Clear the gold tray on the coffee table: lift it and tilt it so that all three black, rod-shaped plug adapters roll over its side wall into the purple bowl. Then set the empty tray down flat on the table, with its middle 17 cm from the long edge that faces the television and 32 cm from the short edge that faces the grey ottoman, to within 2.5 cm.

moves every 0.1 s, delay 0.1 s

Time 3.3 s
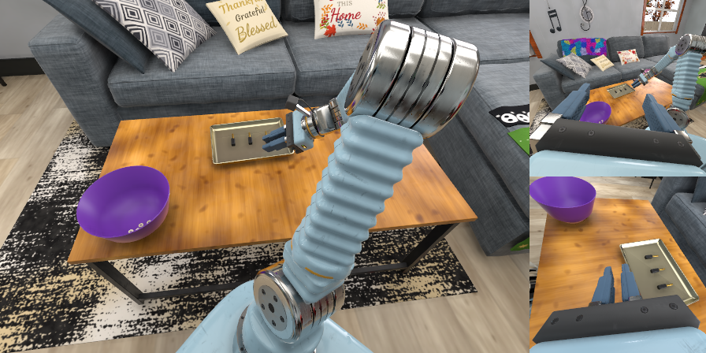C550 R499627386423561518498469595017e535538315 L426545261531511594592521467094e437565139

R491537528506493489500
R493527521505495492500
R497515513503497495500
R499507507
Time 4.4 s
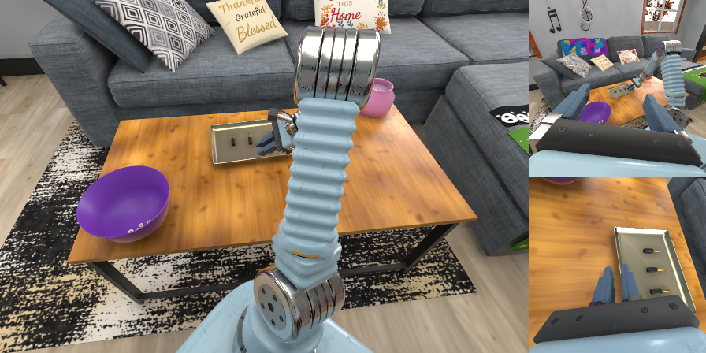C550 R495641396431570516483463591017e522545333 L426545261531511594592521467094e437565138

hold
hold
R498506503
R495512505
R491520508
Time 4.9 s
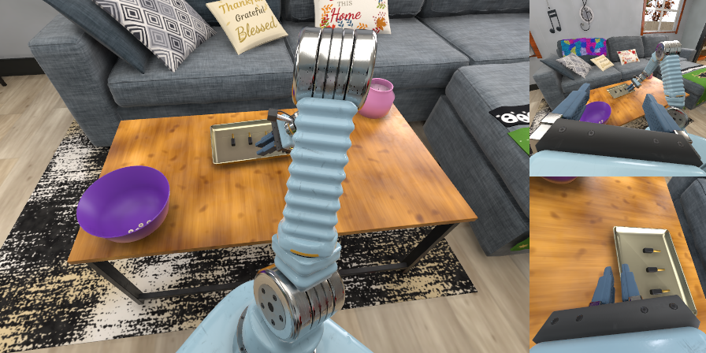C550 R495642397431570516483463591017e521545334 L426545261532511594592521467094e437565139

R489525509
R488527509
R489524508
R491519507
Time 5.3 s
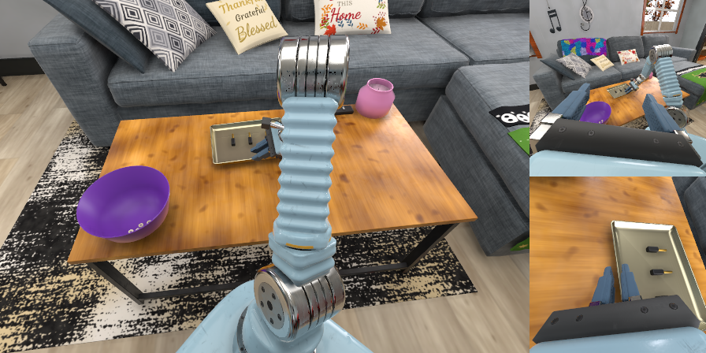C550 R491651400431570515483463592017e517550341 L426545261531511594592521467094e437565138

R493515505
R496510504
R498507503
R499503502
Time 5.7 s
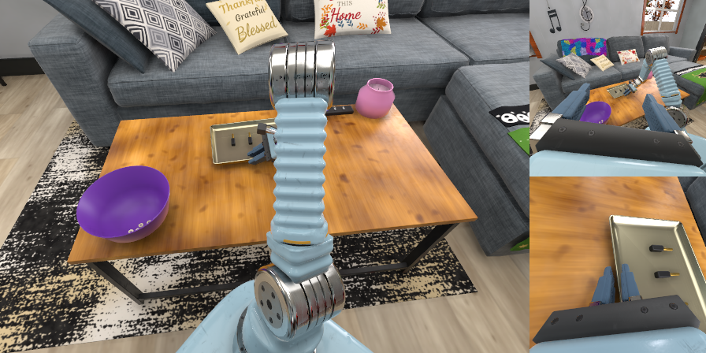C550 R488657402431570515483463592017e514554345 L426545261531511594592521467094e437565138

hold
hold
R500501501500500500483
hold
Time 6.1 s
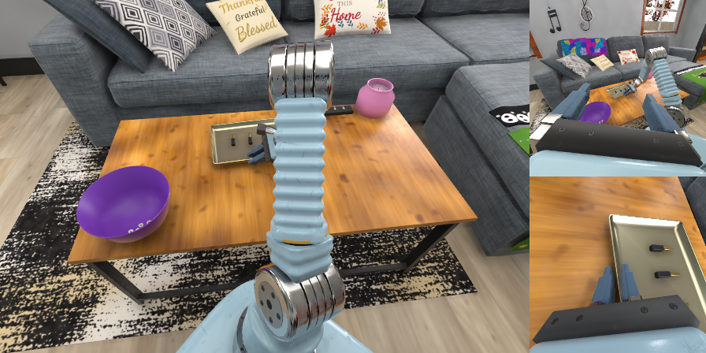C550 R488657402431570516483463591016e514554346 L426545261531511594592521467094e437565138

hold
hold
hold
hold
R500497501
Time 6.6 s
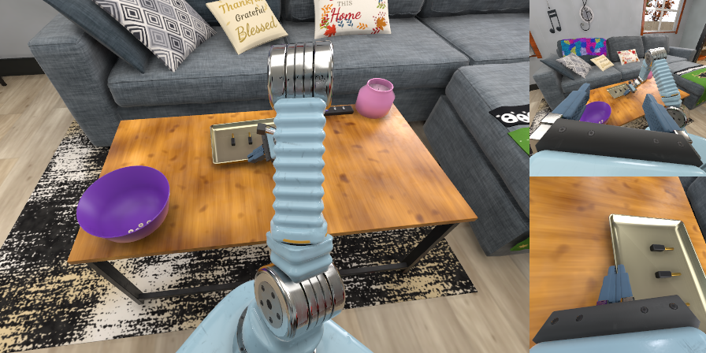C550 R488657402431570515483464592004e514555346 L426545261532511594592521467094e437565138

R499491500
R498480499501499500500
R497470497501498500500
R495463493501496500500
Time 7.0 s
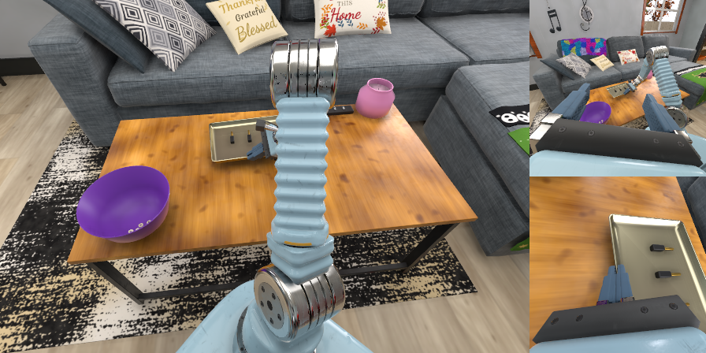C550 R488652401431571514482464592005e514552344 L426545261532511594592521467094e437565138

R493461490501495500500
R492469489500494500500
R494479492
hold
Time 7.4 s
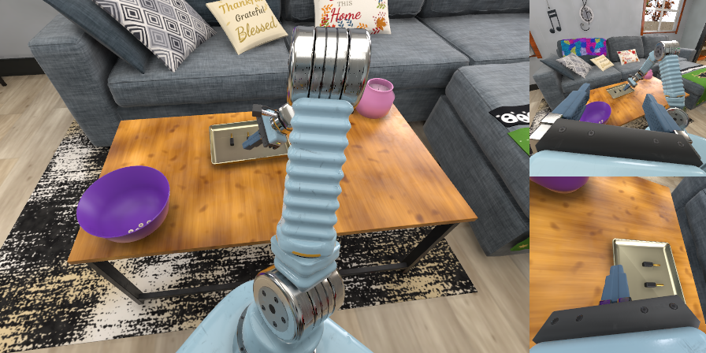C550 R485639397430571511476463590000e519545334 L426545261532511594592521467094e437565139

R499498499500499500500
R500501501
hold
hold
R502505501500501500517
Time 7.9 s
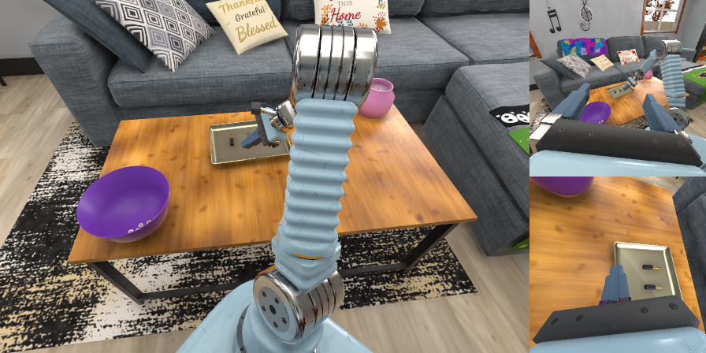C550 R485637396430571510475463590000e520544332 L426545261532511594592521467094e437565138

R506510502500502500500
R511518504500503500500
R514525506499504500500
R512528507499504501500
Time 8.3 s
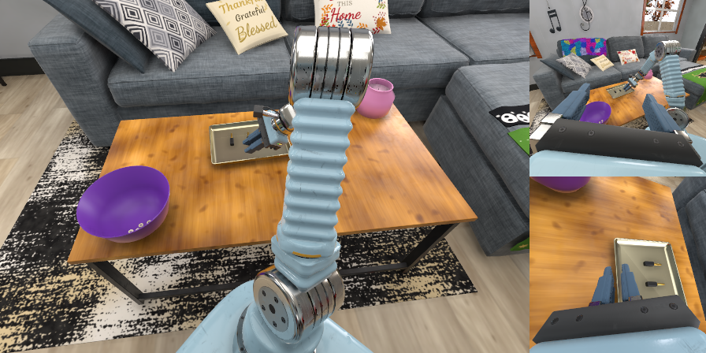C550 R487640397430571512477463590017e519545334 L426545261531511594592521467094e437565138

R507527507500504501500
R501525507
R495522506
R493518506
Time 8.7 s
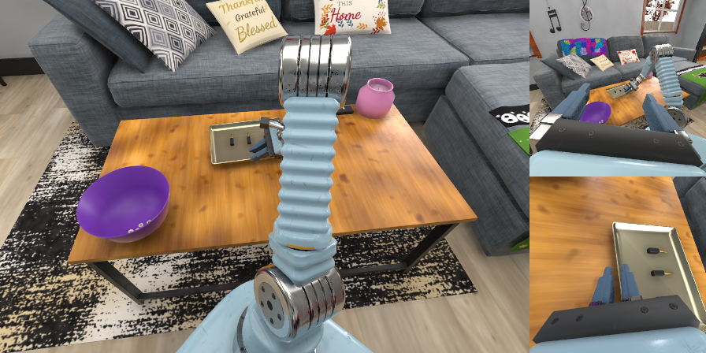C550 R490651399430570515482463591017e517550341 L426545261531511594592521467094e437565138

R494514505
R496510504
R497507503500500500493
R498505503
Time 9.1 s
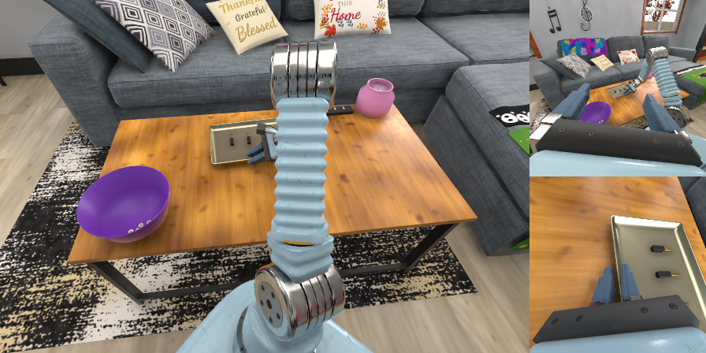C550 R487657401430570515482463591017e514554345 L426545261531511594592521467094e437565138

R498504502
R499503501
hold
R499503501500500499490
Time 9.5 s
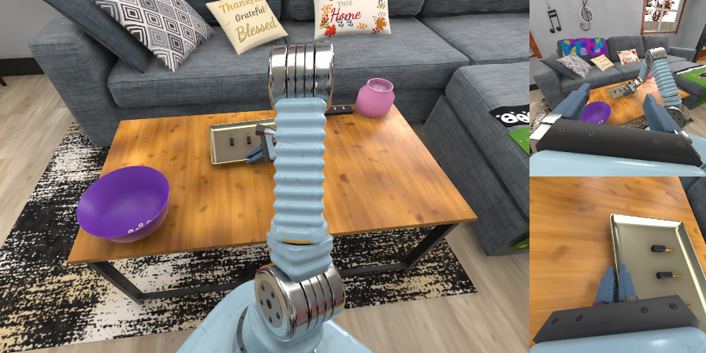C550 R487658402430570515482463591010e514555346 L426545261531511594592521467094e437565139

hold
hold
hold
hold
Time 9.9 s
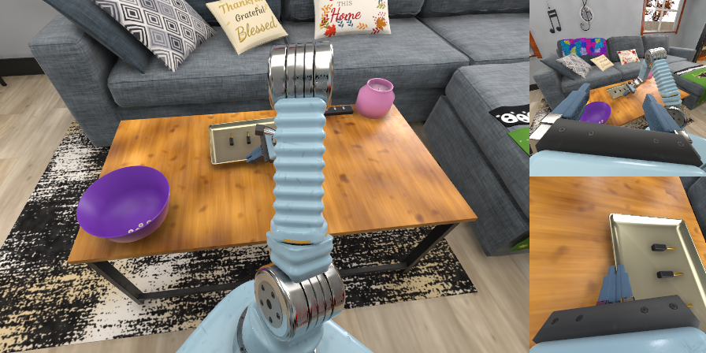C550 R487658402430570515482463591004e514555346 L426545261531511594592521467094e437565139

hold
R499498501
R499494501
R500489501
R500486501501500501500
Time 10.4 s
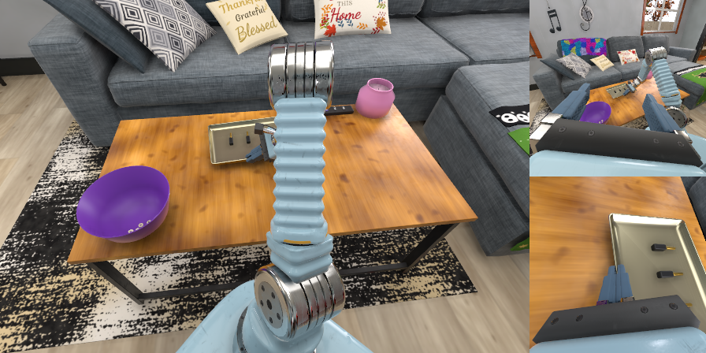C550 R487657401431571514482464592004e514554346 L426545261532511594592521467094e437565138

R501486501
R500489501
R500493501
hold
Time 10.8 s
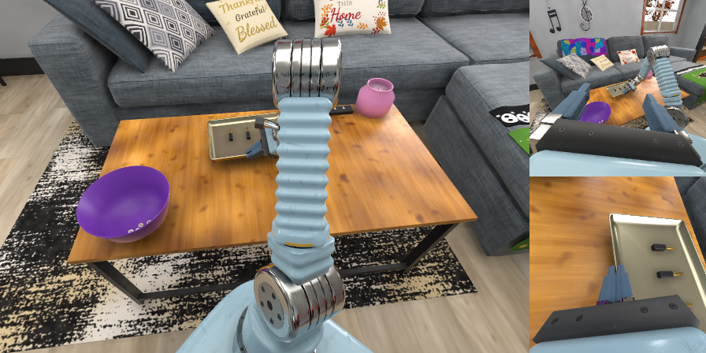C550 R487652401431571514482464592004e515552343 L426545261532511594592521467094e437565138

hold
R500500502502500500500
hold
hold
hold
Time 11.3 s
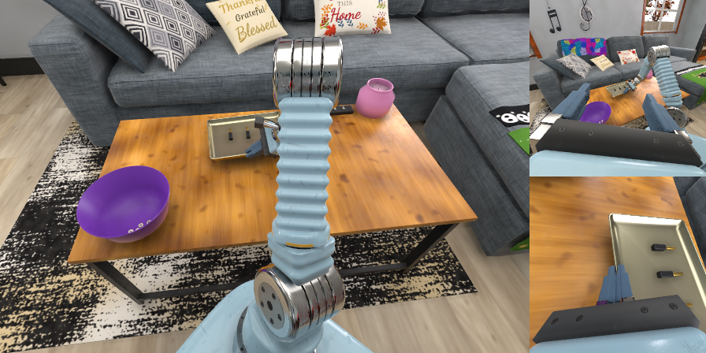C550 R487652402431571515482464591004e515551342 L426545261532511594592521467094e437565138

R500495500
R500488499501499501500
R498475496501497501500
R494465492502495500500
R488458483502491500500
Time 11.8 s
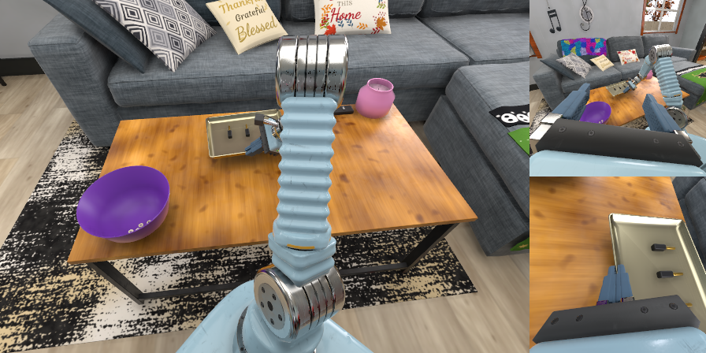C550 R486647401430570513481464591004e516549340 L426545261532511594592521467094e437565138

R483459474502487500500
R478463466502484499500
R474470461502482498500
R472479459502480497500
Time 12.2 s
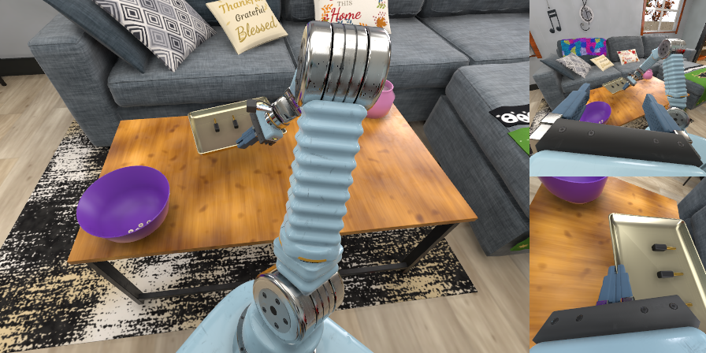C550 R480632391430572504466463587004e523541327 L426545261532511594592521467094e437565138

R471484460503479496500
R471489462505480495500
R471493463506481495500
R472496465506482495500
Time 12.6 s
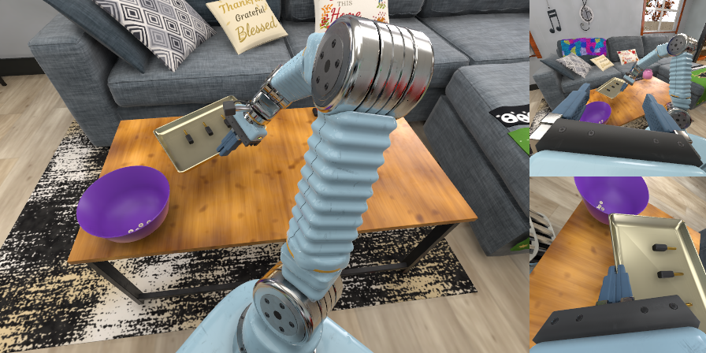C550 R469625375436576488442463573004e528538319 L426545261532511594592521467094e437565138

R475497470505484496500
R481498478505488497500
R487499485504491498500
R493499493
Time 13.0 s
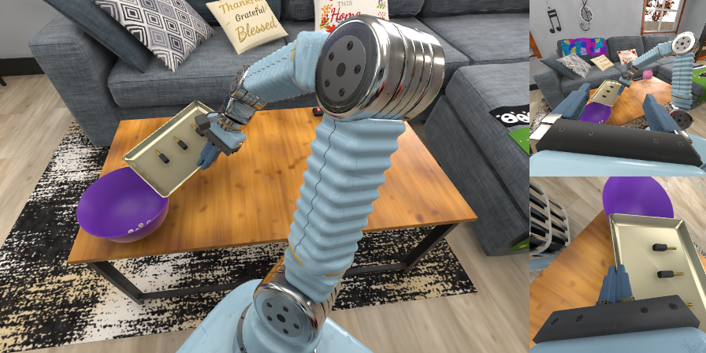C550 R460624363446582480425464556004e529537317 L426545261532511594592521467094e437565139

hold
hold
hold
hold
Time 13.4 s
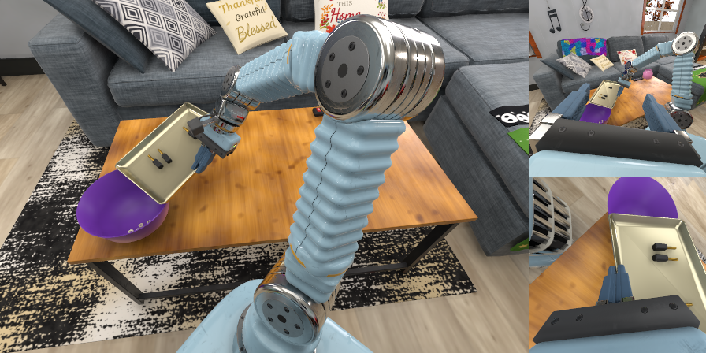C550 R458624361448583479423464552004e528537316 L426545261531511594592521467094e437565138

hold
R499500502
hold
hold
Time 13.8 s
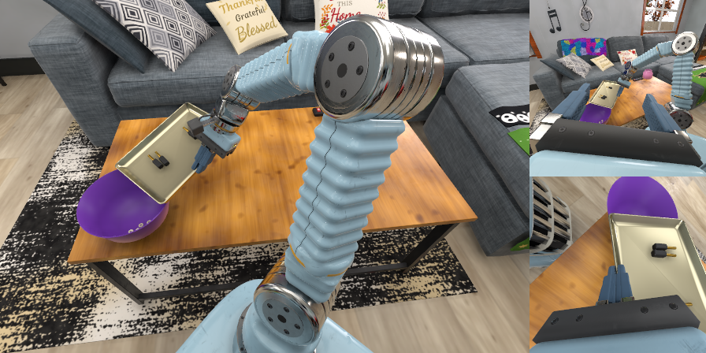C550 R458624361448583479423464553004e528537317 L426545261531511594592521467094e437565139

hold
R500497501502500500500
R500495501504500499500
R499492500506500497500
R498490499508499495500
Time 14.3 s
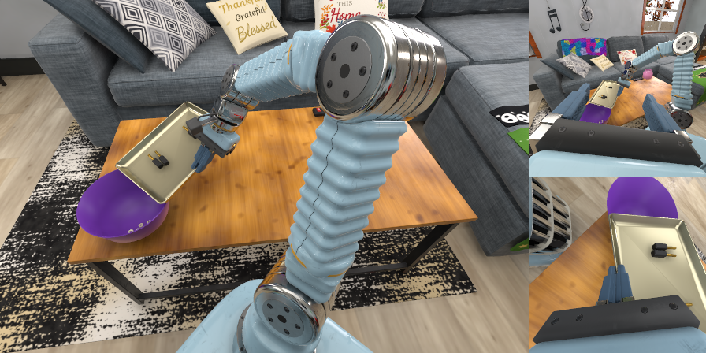C550 R458623361449584481422464552004e529537316 L426545261532511594592521467094e437565138

R497488498510499493500
R497487497511500493500
R496487497512500493500
R496487496512499492500
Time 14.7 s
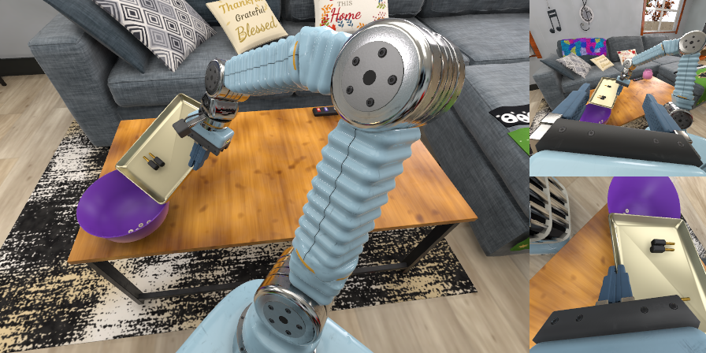C550 R457619360458590492419466548004e533537312 L426545261532511594592521467094e437565139

R495488496512499492500
R495487495512499492500
R494487494513500491500
R492487493514500490500
